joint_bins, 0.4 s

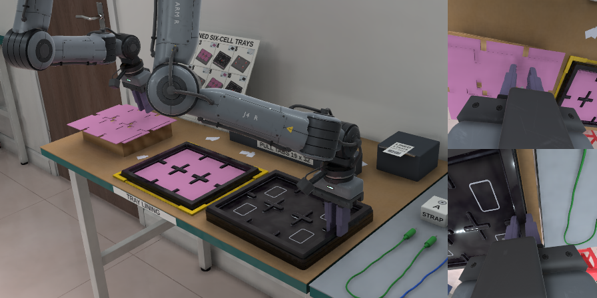R joints -24 2 48 90 -52 -66 5, 158 -488 39, 0 0 -100, -3 -100 0, 15. L joints -32 -8 17 114 -18 -69 -1, 268 299 102, 21 -1 -98, 0 -100 0, 24. Torso joints 652. Base. Camera -727 -1087 732, 62 66 -42, 70 -71 -7

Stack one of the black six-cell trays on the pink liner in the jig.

131 123 138 136 113 120 133 0 128 128 128 128 128 128 128 64 128 128 128 128
